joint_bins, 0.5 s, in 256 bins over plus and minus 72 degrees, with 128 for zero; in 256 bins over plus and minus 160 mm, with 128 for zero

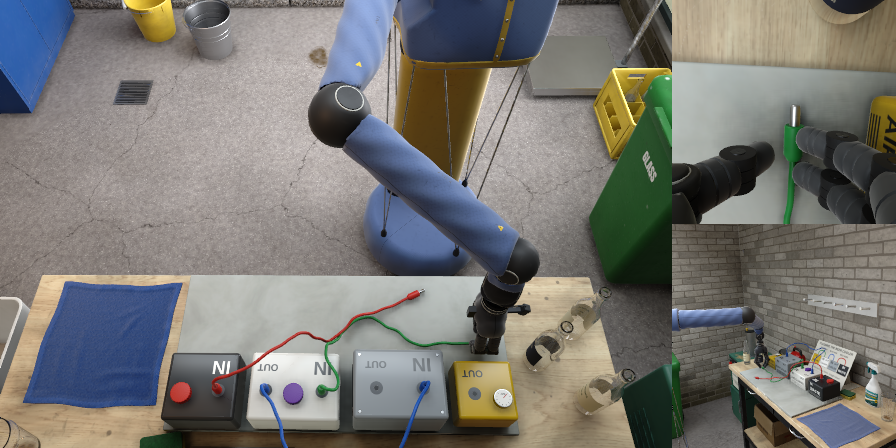R joints 90 19 -111 78 -67 3 153, 874 -54 53, 3 3 -100, 100 -5 3, 15, tips 0 -19 176, 15 19 178, -15 18 178. Torso joints 873. Base. Camera 1317 -385 1283, -53 -1 -85, 2 100 -2

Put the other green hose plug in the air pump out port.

128 128 128 128 128 128 128 46 128 121 128 128 134 128 128 135 128 128 128 128 128
